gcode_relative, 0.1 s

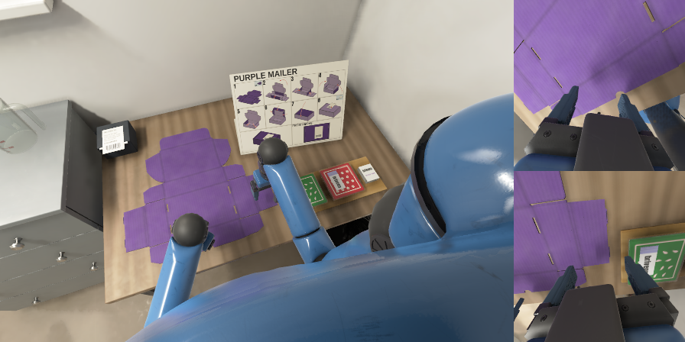R 398 -217 857, 0 -1 -100, -5 -100 1, 90. L 355 50 833, 22 6 -97, -77 -60 -21, 75. Base. Camera 91 -29 1599, 46 -21 -86, -42 -91 0

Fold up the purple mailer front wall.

T1 G91 G1 X9.0 Y20.8 Z-1.7 A0.0 B0.0 C-0.5 S90.0
T2 G91 G1 X-13.4 Y17.2 Z-0.3 A1.4 B-1.3 C-6.9 S75.0
